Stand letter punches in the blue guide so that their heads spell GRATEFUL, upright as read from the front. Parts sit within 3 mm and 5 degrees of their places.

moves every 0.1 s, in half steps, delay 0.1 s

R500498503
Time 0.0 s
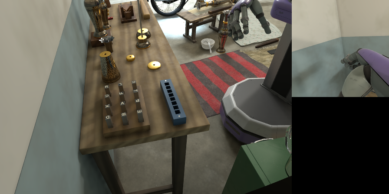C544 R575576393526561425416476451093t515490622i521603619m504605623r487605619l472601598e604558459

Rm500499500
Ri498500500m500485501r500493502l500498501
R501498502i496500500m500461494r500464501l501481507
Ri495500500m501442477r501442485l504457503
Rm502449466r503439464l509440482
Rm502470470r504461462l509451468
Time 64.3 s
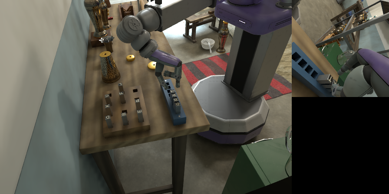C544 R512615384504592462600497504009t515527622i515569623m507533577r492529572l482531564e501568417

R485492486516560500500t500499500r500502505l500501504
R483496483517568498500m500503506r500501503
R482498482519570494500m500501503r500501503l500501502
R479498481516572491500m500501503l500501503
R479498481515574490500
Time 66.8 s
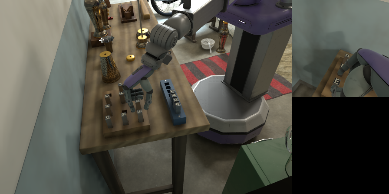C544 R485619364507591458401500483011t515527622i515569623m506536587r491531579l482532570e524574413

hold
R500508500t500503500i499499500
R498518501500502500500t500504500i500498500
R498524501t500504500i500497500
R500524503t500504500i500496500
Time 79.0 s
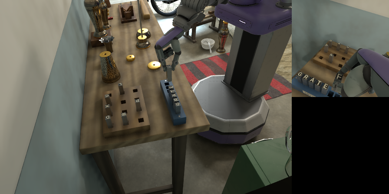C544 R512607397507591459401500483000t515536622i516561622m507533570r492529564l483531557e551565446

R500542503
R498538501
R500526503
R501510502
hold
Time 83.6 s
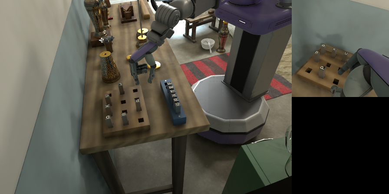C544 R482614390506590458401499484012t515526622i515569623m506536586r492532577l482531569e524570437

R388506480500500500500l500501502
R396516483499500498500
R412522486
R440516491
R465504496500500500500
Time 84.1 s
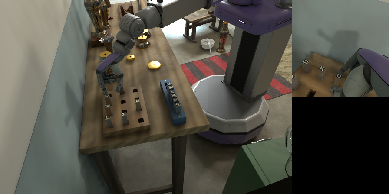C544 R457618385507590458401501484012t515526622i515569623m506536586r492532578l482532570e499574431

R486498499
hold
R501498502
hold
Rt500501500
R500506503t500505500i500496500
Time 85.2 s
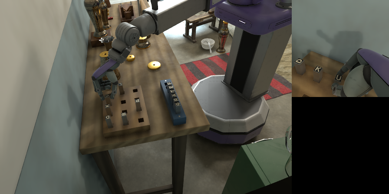C544 R454624385507590458401500484002t515532622i516563622m506536586r492532578l482532570e497579430

Rt500504500i500502500
Rt500502499i499503500r500499500
Rt501509497i501495499m500499498r500499497l501500498
Rt502515493i502486496m500498496r500499496l501499496
Rt502517493i503484496m500498496r500499496l502499496
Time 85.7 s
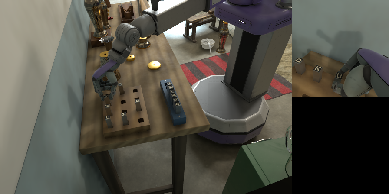C544 R454625385507591458401500484000t516536621i516563622m506536585r492531576l482532568e497579430

R503496503t502517493i503484496m500498496r500499496l502499496
R503496503499498498500m500498496r500499496l502500496
Ri502483495m500499496r500499496l501499496
R501496502500500500500m501499496r500499496l501499496
Rm501499496r500499496l500500496
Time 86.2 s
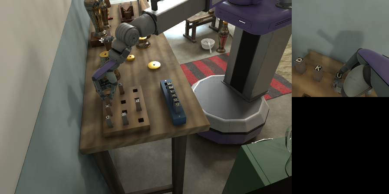C544 R455625385507590458401500483000t515537621i516563622m506533578r492530571l484530562e497579430

Rm500499496r500499496
Rm500499496r500499496
Rm500499496r500500496l500501498
R500490503
R500480503m500500497r500500496
R501464504
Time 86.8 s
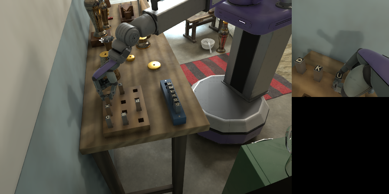C544 R455624385507590458401500483000t515537621i516563622m507532572r492529566l483531557e497578430

R503444503
R512434505
R528434511
R551446520
R576464527
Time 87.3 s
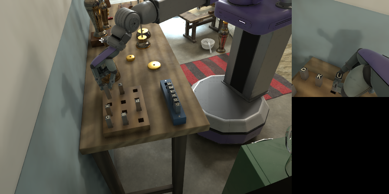C544 R459609386507590458401500483000t515537621i516563622m507532571r492529564l483531557e503565433

R594482533
R604492535
R608498537
R609498538
R609498535
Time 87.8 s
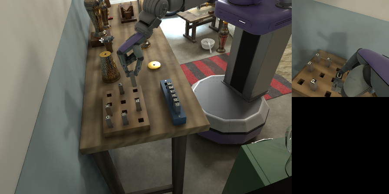C544 R486606395507590458401499483000t515537621i516563622m507532571r492529564l483531557e530564443

R604498535
R590498531
R569498525
R543500516
R522498507
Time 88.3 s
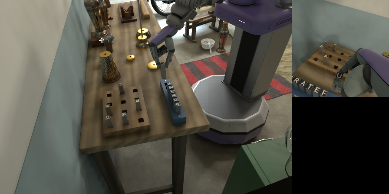C544 R509606402507590458401499483000t515537621i516563622m507532571r492529564l483531557e550564451

R505502503
R500508503
R500520503
R500538503
R500542503t503516494m500501499
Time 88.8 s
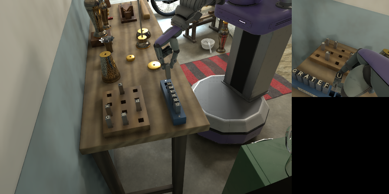C544 R511610403507590458401500483000t515537621i516563622m507532571r492529564l483531557e550568451

R500532503
R500516503
R500504503
hold
hold
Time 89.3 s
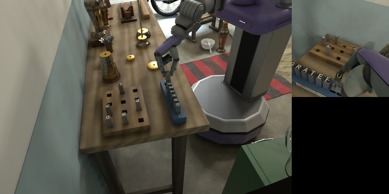C544 R511616403507590458401500483000t516537621i516563622m507533570r492529564l483531557e550572451

hold
R503500503500502503500
R504502502500502506500
R504502502499504508500
R501502502
R501506502500502503500
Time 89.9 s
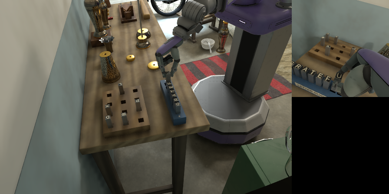C544 R511617402502591458401496485000t516537621i516563622m507533570r492529564l483531557e553574451

R501508502
R501508502
R500508503
R500508503
R500508503
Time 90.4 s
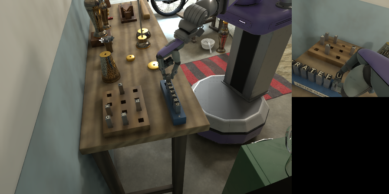C544 R511620402501591458401495486000t516537621i516563622m507533570r492529564l483531557e553576451

R500508503
R500508503
R500508503
R501510502
R501510502
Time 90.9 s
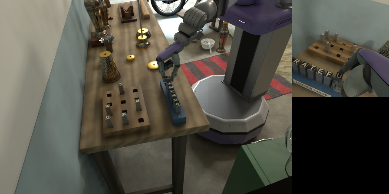C544 R511623402501591458401495486000t516537621i516563622m507533570r492529564l483531557e553579450

R500506503
R500502503
Rt503517493i502484496
hold
hold
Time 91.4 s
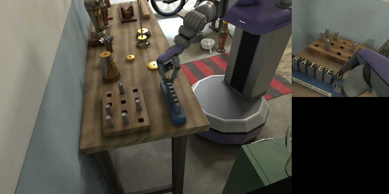C544 R511625402501591458401495486000t516537621i516563622m507533570r492529564l483531557e553580450

R500500503t503512495i502488497
Rt501504498i501496499r500500499
R500498503t499500500i500501500r500500499
R498498501t499500500r499500500
R497496503t499500500i499501500r499500500
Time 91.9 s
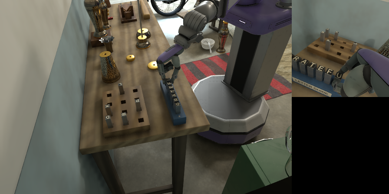C544 R511625402501591458401495486000t516536622i516564622m507533570r492529564l483531557e553580450

R496494501t500499499r500500499
R496486501t500497499i499503500r500500499
R498476501t500491500i500506501m500500504r500500503l500499504
R498464501t500491500i500505500m500501506r500501507l499500505
R496456501501496502500t499494501i500502500m499502511r500501505l500500506
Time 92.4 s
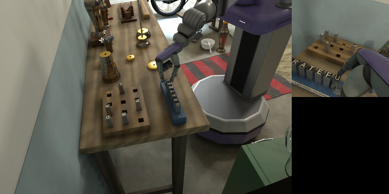C544 R510621402501591458401495486006t516530621i515569623m507533572r492529566l483531558e552576450

R484460500507486502500m500501506r499503506l500500506
R473474499514474504500m500500507r499502507l500501509
R456486495521458506500m500501506
R445494494526446509500r500500504
R439496494530440514500l500501502
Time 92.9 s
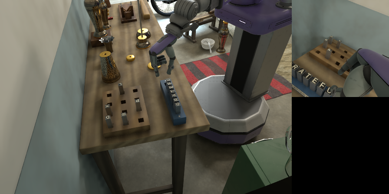C544 R503614402507595471408495461011t515526622i515569623m507534584r491531577l482531569e538569448

R437496494530436519500m500501502
R437498494527434522500l500501501
R438498495525434526500m500501501
R441498495522434529500
R442498497517436533500
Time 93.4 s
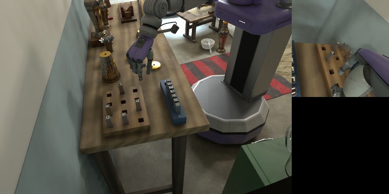C544 R485614400496600499448497414012t515526622i515569623m507536587r492531578l482532570e516565443

R442502500513436534500
R443510501510436533500
R449518502506444532500
R457520502502454527500
R470512505498466520500
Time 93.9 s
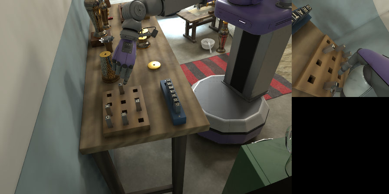C544 R469617400466594499503500400012t515526622i515569623m507536587r492531578l482532570e501570443

R483502504498478513500
R494498502
R498498501
R500498503500500500500
hold
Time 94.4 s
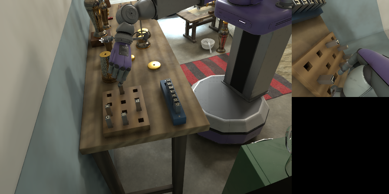C544 R465618400459591493517500401012t515526622i515569623m507536587r492531578l482532570e498571445

R501500502t500502500i500501500
R504508502t500505500i500498500
R505518503t500505500
R504526505t500505500
R503526503t500505500i500498500
R500514503t500504500i500498500
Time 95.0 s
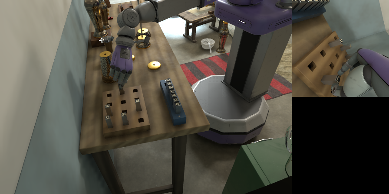C544 R466623400460591493517500401006t515531622i515567623m507536587r492531578l482532570e499576445

Rt500504500i500497500
Rt500504500i500496500
Rt500504500i501496500
R501498502t500499500i500499500
Rt501507497i501493499m500500499r500500498l501500499
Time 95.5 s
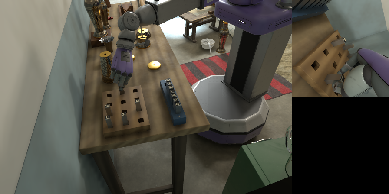C544 R466624400459591493517500401000t515536623i516564622m507536587r492531578l482532570e499576445

R501496502t502514494i502486497m500498496r500499496l501499496
R501486502t502520491i503481495l502499496
R500474503m500498496r500499496l502499496
R503454503t502521491i503482494m500498496r500499496l502500496
R505436503500504500500m500498496r500499496l501499496
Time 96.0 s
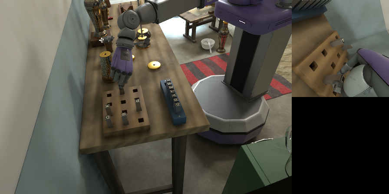C544 R466621400459591493517500401000t515536622i516561622m507534582r492530574l483531565e499572445

R515430503500514500500m500499496r500499496l501499496
R528436505500528500500i503481494m500499496r500499496l500499496
R546456508500546500500m500499496r500499496
R562474510500562500500m500499496r500499496l500500498
R573488508500572500500m500499496r500499496l500501498
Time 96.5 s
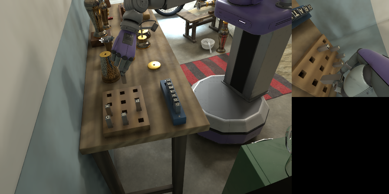C544 R474607401460591505489500401000t515537622i516562622m507532576r492529569l483530559e516561442

R576494509501576502500
R574498510501578502500m500500497r500500497
R576498512500580503500
R574498513501580502500
R573498511500580500500t503520492m500501498r500501498l501500500
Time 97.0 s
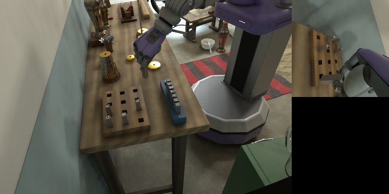C544 R494606404472591530426500433000t515537622i516562622m507532572r492528566l483531557e544561429

R564498511500572500500
R554498511503560500500
R539504509503542500500
R522514505502526499500
R511530504
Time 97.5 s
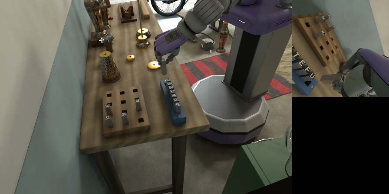C544 R509607407491591540402499480000t515537622i516563622m507533570r492529565l484531557e553562417

R503542503502504499500
R501538502
R500526500
R500512503
hold
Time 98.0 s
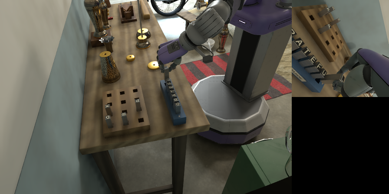C544 R510616407493591541401500484000t515537622i516563622m507533570r492529565l484531557e553569416

hold
hold
R501498502
R502500499501502502500
R503502497501504504500
R505502496501506504500
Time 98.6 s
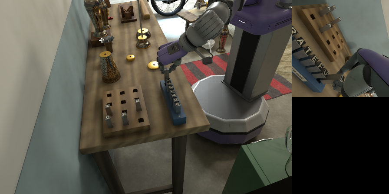C544 R510616406493591541401499485000t515537622i516563622m507533570r492529565l484531557e553570415

R504504499
R501506502
R501508502
R501508502
R501508502
